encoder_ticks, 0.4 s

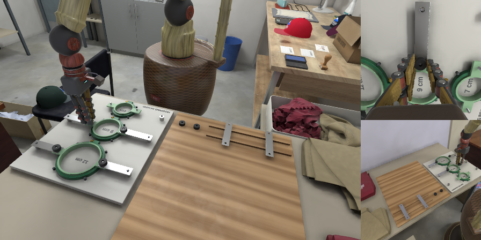R joints 0 17 32 98 0 32 65, 554 2 63, 0 0 -100, -91 -42 0, 23. Torso joints 214. Base. Camera 832 615 559, -62 -45 -64, -61 79 4
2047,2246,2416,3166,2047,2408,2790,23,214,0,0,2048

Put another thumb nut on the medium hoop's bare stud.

2045,2245,2418,3163,2046,2409,3455,17,214,0,0,2048
